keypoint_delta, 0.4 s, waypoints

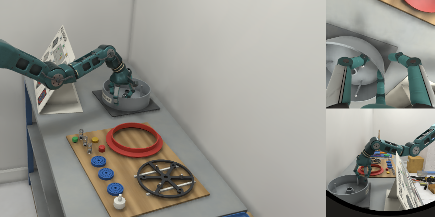R -83 876 1602, 1 100 3, -95 2 -31, 46, tips 0 -32 153, 26 15 152, -28 16 153. Base. Camera 945, 7 49 87, 99 -13 0

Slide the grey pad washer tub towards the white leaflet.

R491501465483502489512499497t500504499i500500500m503498500 B500500500
